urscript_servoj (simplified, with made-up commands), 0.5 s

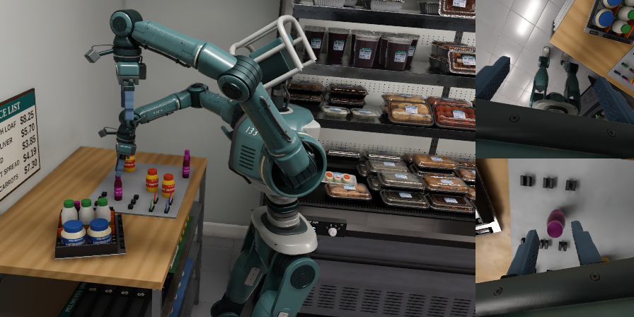R joints 99 74 -111 98 -94 67 -154, 472 -423 128, 20 0 -98, -2 -100 0, 43. L joints 145 11 -127 55 -35 106 -146, 481 124 520, 0 0 -100, 0 -100 0, 110. Torso joints 472. Base. Camera 573 1338 850, -29 -89 -35, -96 28 7
right: servoj([1.7344, 1.2852, -1.9437, 1.7061, -1.6403, 1.1725, -2.6866])
right: rq_move(156)
left: servoj([2.5253, 0.1897, -2.2227, 0.9627, -0.6116, 1.8440, -2.5547])
left: rq_move(0)
set_torso([0.472])
set_base([0.000, 0.000, 0.0000])

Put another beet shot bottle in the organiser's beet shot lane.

right: servoj([1.6899, 1.2716, -1.9546, 1.6903, -1.6569, 1.1191, -2.6806])
right: rq_move(221)
